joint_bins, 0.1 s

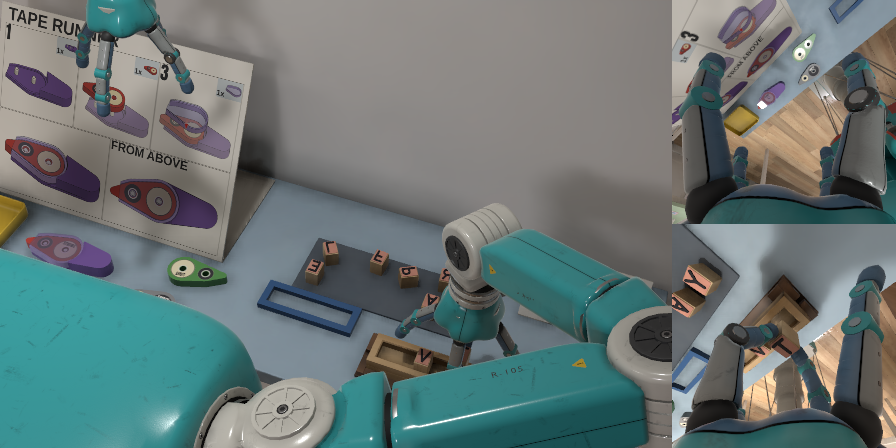R joints 89 89 -97 125 -86 68 53, 370 -363 879, 0 0 -100, -100 4 0, 22, tips 0 -17 123, 84 0 118, 0 18 123, -81 0 118. L joints 121 46 -84 83 -57 97 -27, 451 105 1140, 0 0 -100, 0 -100 0, 126, tips 0 73 123, 73 0 123, 0 -73 123, -73 0 123. Torso joints 388. Camera -290 -435 1809, 64 24 -73, 35 -94 0

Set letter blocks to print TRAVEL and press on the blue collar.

128 128 128 128 128 128 128 15 128 128 128 128 128 128 128 128 128 128 128 128 128 128 128 128 128 128 128 255 128 128 128 128 128 128 128 128 128 128 128 128 128
